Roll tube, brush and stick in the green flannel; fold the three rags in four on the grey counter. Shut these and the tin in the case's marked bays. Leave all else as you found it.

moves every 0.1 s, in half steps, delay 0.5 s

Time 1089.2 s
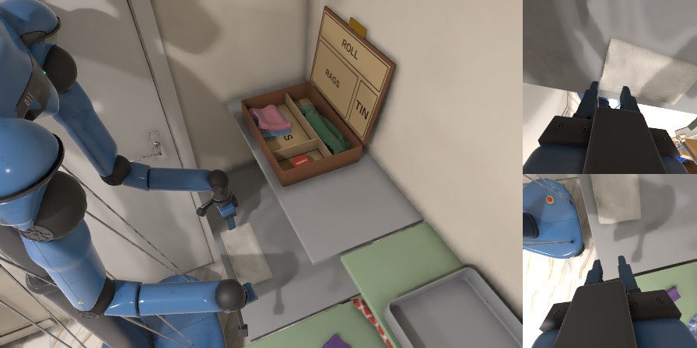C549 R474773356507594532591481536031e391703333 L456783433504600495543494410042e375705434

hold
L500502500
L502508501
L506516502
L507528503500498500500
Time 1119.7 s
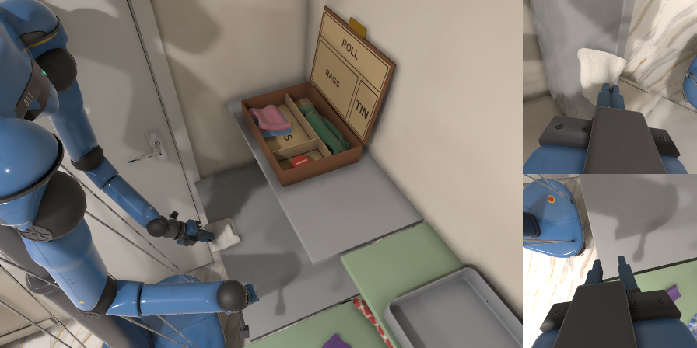C549 R474772355506595532592482536031e392704333 L437798427566572522431569478006e349702448

hold
L498502499
L494502498499498504500
L490502494498498506500
L485502494498498506500
L487502495498498506500
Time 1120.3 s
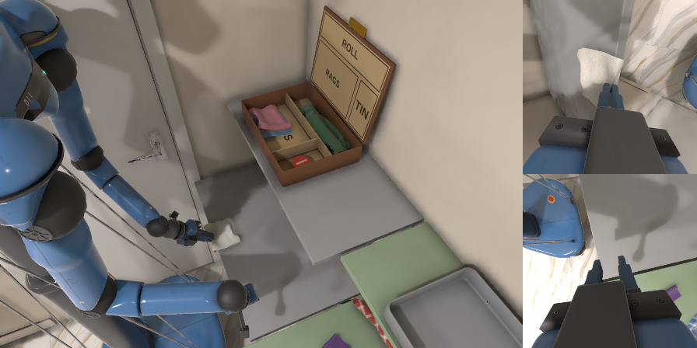C549 R474772355506595532592482536031e392704333 L437798427566572522431569478003e349702448

L489502496498500506500
L491502496499500504500
L493502497
L496500499499500502500
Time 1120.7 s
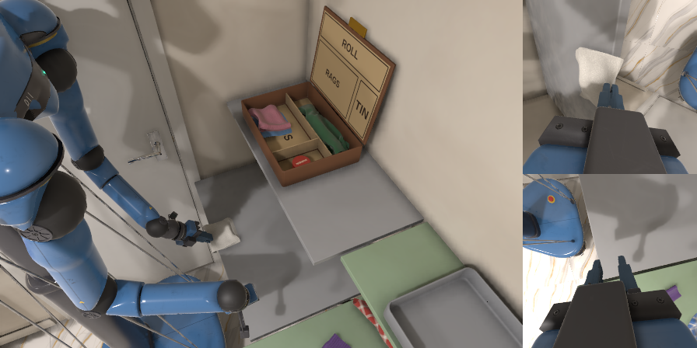C549 R474772355506595532592482536031e392704333 L436798426564574522430567476003e349702448

hold
hold
hold
L496502499500498500515
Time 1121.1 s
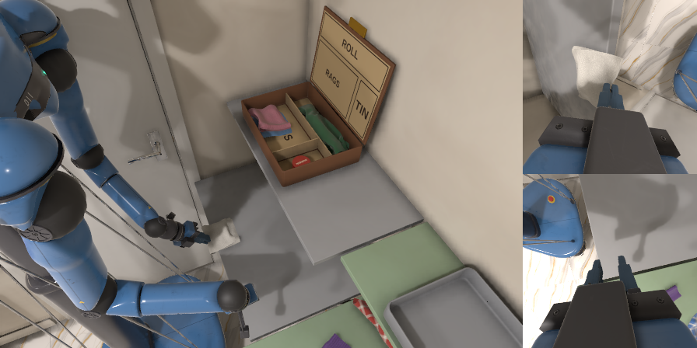C549 R474772355506595532592482536031e392704333 L434798425561576521428565475003e349702449

L493502497499498502540
L491504496499500502540
L493508497499500502540
L496510499499500502534
L500508500499500502526
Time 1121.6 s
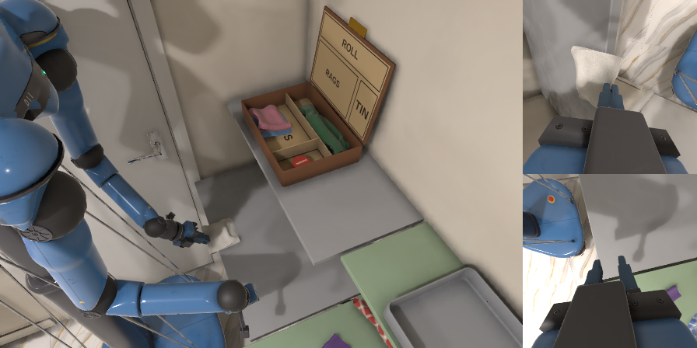C549 R474772355506595532592482536031e392704333 L433798425561577521428564475003e349701449

L502508501
L504506501
hold
hold
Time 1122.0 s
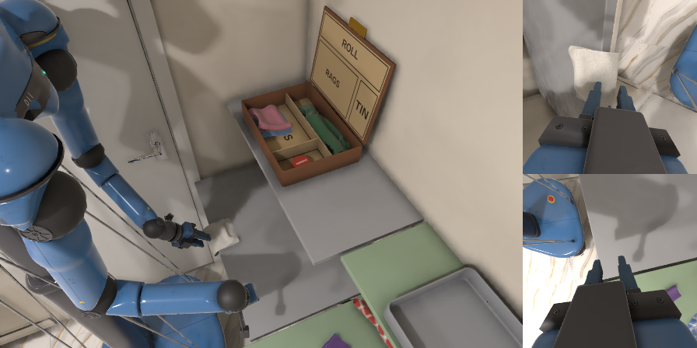C549 R474772355506595532592482536031e392704333 L432800424560577521427563474038e350702450

hold
L500500500500500500526
hold
hold
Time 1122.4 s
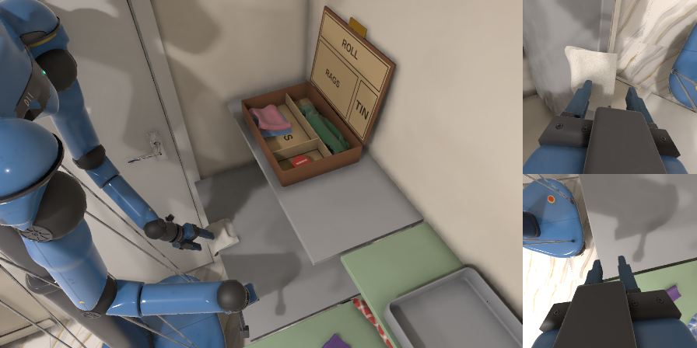C549 R474772355506595532592482536031e392704333 L432801425559578521427563474064e350702449

hold
hold
hold
hold
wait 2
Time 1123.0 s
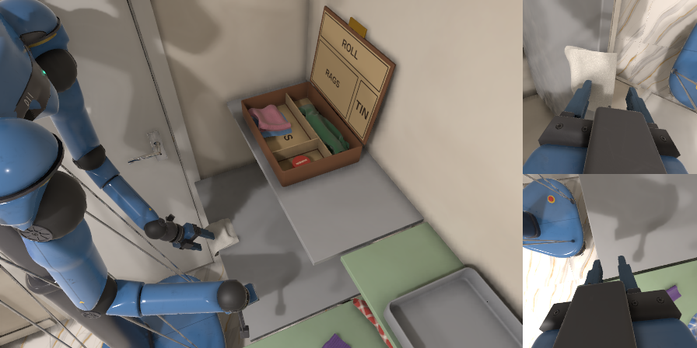C549 R474772355506595532592482536031e392704333 L432802425559578521427563474073e350702449

hold
L502502501
L506504502
L509504504501498498500
L511506504
L511506504500498500500
L511504504500498500500
L511502504500498500500
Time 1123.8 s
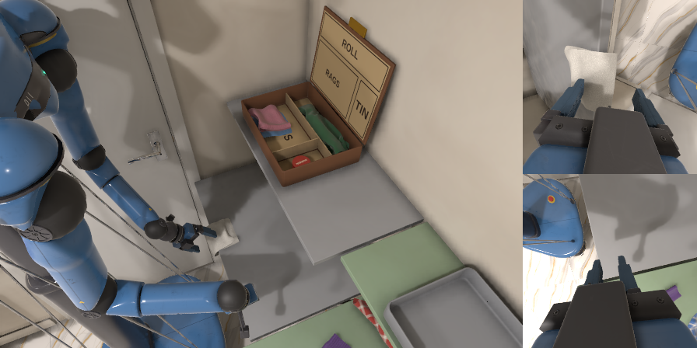C549 R474772355506595532592482536031e392704333 L432802425559578521427563474090e350702448

L513500505
L515500506
L515500506
L515500506
